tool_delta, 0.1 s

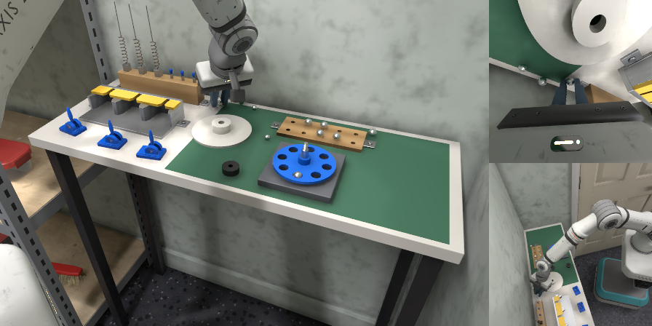R -66 413 786, -19 86 47, -93 0 -37, 14. Camera 1192, -1 60 80, 100 2 0

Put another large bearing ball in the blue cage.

R500500498500500500486
